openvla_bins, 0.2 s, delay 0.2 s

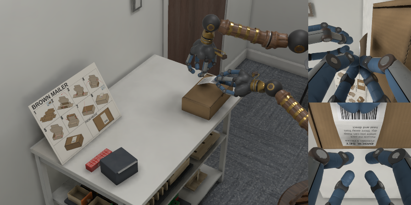R 225 -162 2346, -14 73 67, -97 3 -23, 37, tips 0 -28 178, 28 0 179, 0 28 178, -28 0 179. L 320 -109 2306, -81 -15 56, 52 24 82, 3, tips 0 11 179, 12 0 179, 1 -12 179, -10 0 179. Base. Camera 1445, -1 -80 -60

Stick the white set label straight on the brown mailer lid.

132 134 129 124 133 122 38 128 131 128 125 128 128 128 125 128 131 128 128 127 131 131 126 128 127 0 128 128 128 128 128 128 128 127 129 130 129 127 128 128 128
